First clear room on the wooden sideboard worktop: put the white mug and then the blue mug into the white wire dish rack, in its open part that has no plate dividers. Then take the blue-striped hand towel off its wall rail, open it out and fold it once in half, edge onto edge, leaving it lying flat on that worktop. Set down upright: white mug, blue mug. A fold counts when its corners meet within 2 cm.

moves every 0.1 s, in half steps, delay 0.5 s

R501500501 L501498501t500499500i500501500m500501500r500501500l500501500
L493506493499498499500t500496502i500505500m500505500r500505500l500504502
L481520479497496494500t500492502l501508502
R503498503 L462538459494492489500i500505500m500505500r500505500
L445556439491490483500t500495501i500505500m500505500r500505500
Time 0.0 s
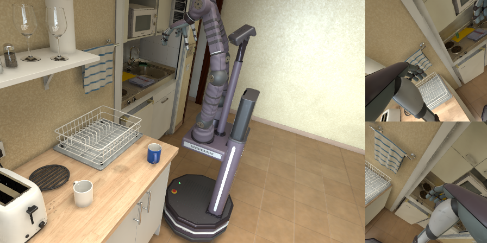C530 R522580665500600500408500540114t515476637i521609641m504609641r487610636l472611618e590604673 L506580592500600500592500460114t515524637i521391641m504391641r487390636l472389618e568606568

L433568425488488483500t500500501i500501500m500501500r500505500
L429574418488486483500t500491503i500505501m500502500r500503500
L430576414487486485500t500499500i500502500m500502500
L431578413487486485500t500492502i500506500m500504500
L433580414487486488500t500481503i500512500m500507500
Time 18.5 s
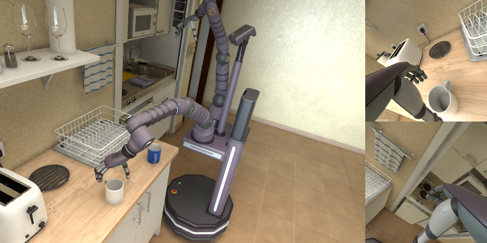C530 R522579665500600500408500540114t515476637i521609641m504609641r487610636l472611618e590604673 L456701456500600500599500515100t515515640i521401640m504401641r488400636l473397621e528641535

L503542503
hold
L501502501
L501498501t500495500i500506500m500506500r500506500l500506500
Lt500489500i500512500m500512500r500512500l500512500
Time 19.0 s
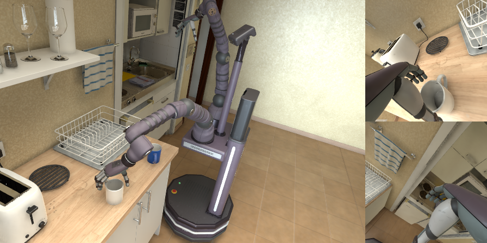C530 R522579665500600500408500540114t515476637i521609641m504609641r487610636l472611618e590604673 L456715456500600500599500515100t515515640i521401640m504401641r488400636l473397621e528643533

Lt500489500i500512500m500512500r500512500l500511500
Lt500491499i500512500m500512499r500512500l500511500
Lt500494500i500505500m500505500r500505500l500504500
Lt500501500i500501500m500501500r500505500l500505500
Lt500489501i500505500m500501500
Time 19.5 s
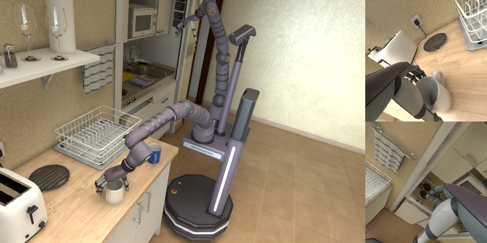C530 R522579665500600500408500540114t515476637i521609641m504609641r487610636l472611618e590604673 L456720456500600500599500515096t515514640i521402640m504402641r488402636l473399621e528644533

Lt501477500i500510499m500504499
Lt501470498i499514498m500507498
Li499515498m500508498
Li499517498m500510498r500502500l500502500
Li499518498
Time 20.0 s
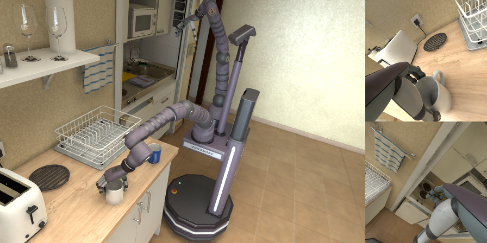C530 R522579665500600500408500540114t515476637i521609641m504609641r487610636l472611618e590604673 L456720456500600500599500515074t515505640i521414641m504416641r488418636l473415621e528644533

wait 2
L500474503
L499448507500502500500
L491416521499506501500
L481396540500512500500
L468396566500520500500
L457402583500528500500
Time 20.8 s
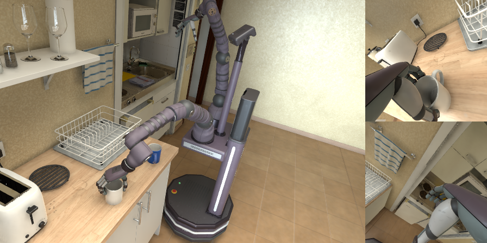C530 R522579665500600500408500540114t515476637i521609641m504609641r487610636l472611618e590604673 L456720456500600500599500515071t515500640i521414641m504415640r488421636l473418621e528644533

L452414595500532500500
L450418599500532500500
L448422602500532500500
L446426603500532500500
L445440608500534500500
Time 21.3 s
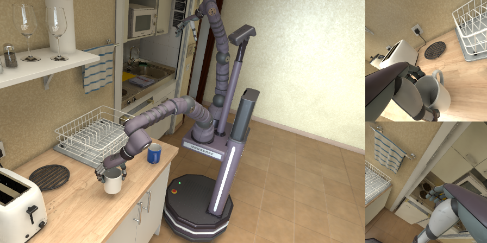C530 R522579665500600500408500540114t515476637i521609641m504609641r487610636l472611618e590604673 L453705462500600500600500509071t515500640i521413641m504415640r488421636l473418621e528638537

L442456613500536500500
L439474619501538501500
L438488620501540501500
L438496620501540501500
L438498620500540500500
